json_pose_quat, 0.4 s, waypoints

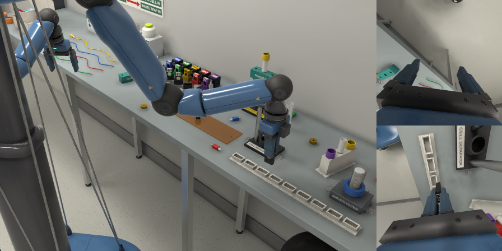R 84 -716 92, 0 -2 -100, 81 -59 1, 11. L 504 117 122, 15 -4 -99, 0 100 -4, 94. Base. Camera -876 -576 824, 82 10 -56, 13 -99 0
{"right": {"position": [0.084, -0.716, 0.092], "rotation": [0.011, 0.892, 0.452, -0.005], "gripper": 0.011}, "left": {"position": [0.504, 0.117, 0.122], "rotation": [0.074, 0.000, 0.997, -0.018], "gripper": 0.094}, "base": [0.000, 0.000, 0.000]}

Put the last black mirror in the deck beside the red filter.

{"right": {"position": [0.207, -0.639, 0.105], "rotation": [0.030, 0.848, 0.529, -0.005], "gripper": 0.000}, "left": {"rotation": [0.073, 0.000, 0.997, -0.018]}}
